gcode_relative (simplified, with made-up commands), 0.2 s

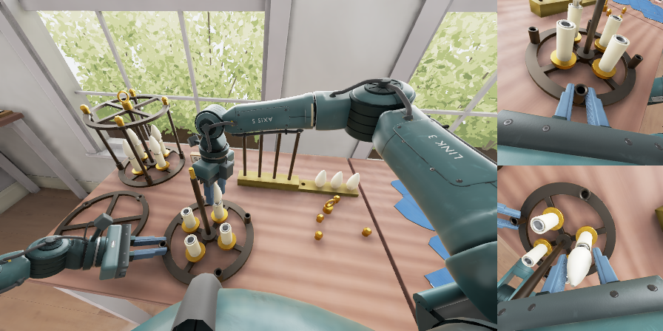R 453 3 122, -12 9 -99, 75 -64 -15, 41. L 383 164 33, 16 -85 -50, -98 -18 0, 20. Base. Camera 112 -17 514, 74 -16 -66, -21 -98 0

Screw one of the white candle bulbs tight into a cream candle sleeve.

T1 G91 G1 X0.6 Y0.8 Z-0.1 A-0.3 B-0.3 C23.0 S40.6
T2 G91 G1 X0.0 Y0.0 Z0.0 A0.0 B0.0 C0.0 S15.6
